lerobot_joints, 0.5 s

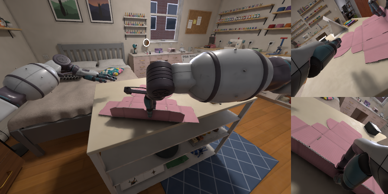R joints 141 38 -95 127 62 -86 92, 668 -14 854, -1 1 -100, 100 -2 -1, 0, tips 22 43 152, 29 60 154, 4 59 153. L joints 111 48 -53 65 115 -78 -60, 907 343 866, 9 -27 -96, -31 91 -28, 35, tips 72 -128 92, 38 -177 120, 6 -189 126. Torso joints 220. Base. Head 1 32. Camera 286 2 1185, 85 2 -53, 2 -100 0
{"right_j1.pos": 140.7, "right_j2.pos": 37.5, "right_j3.pos": -95.3, "right_j4.pos": 126.6, "right_j5.pos": 61.9, "right_j6.pos": -86.0, "right_j7.pos": 92.3, "right_grip.pos": 0, "right_thumb_x.pos": 21.9, "right_thumb_y.pos": 42.7, "right_thumb_z.pos": 151.9, "right_index_x.pos": 29.2, "right_index_y.pos": 60.4, "right_index_z.pos": 154.0, "right_middle_x.pos": 3.9, "right_middle_y.pos": 59.2, "right_middle_z.pos": 153.0, "left_j1.pos": 111.1, "left_j2.pos": 48.4, "left_j3.pos": -52.6, "left_j4.pos": 64.7, "left_j5.pos": 114.7, "left_j6.pos": -78.0, "left_j7.pos": -60.4, "left_grip.pos": 29, "left_thumb_x.pos": 72.2, "left_thumb_y.pos": -127.9, "left_thumb_z.pos": 91.5, "left_index_x.pos": 37.6, "left_index_y.pos": -177.2, "left_index_z.pos": 119.8, "left_middle_x.pos": 6.1, "left_middle_y.pos": -189.3, "left_middle_z.pos": 125.7, "t1.pos": 219.7, "forward.pos": 0.0, "left.pos": 0.0, "turn_left.pos": 0.0, "pan.pos": 1.1, "tilt.pos": 32.0}

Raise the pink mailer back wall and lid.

{"right_j1.pos": 144.1, "right_j2.pos": 39.9, "right_j3.pos": -89.3, "right_j4.pos": 122.7, "right_j5.pos": 74.7, "right_j6.pos": -84.1, "right_j7.pos": 86.2, "right_grip.pos": 0, "right_thumb_x.pos": 23.9, "right_thumb_y.pos": 74.9, "right_thumb_z.pos": 138.9, "right_index_x.pos": 28.2, "right_index_y.pos": 36.4, "right_index_z.pos": 142.0, "right_middle_x.pos": 6.7, "right_middle_y.pos": 49.5, "right_middle_z.pos": 147.3, "left_j1.pos": 111.9, "left_j2.pos": 37.9, "left_j3.pos": -53.0, "left_j4.pos": 44.7, "left_j5.pos": 115.1, "left_j6.pos": -83.9, "left_j7.pos": -76.5, "left_grip.pos": 29, "left_thumb_x.pos": 72.2, "left_thumb_y.pos": -127.8, "left_thumb_z.pos": 91.6, "left_index_x.pos": 37.6, "left_index_y.pos": -177.3, "left_index_z.pos": 119.7, "left_middle_x.pos": 6.1, "left_middle_y.pos": -189.1, "left_middle_z.pos": 126.0, "t1.pos": 219.3, "forward.pos": 0.1, "left.pos": -0.1, "turn_left.pos": 0.0, "pan.pos": 1.2, "tilt.pos": 32.0}
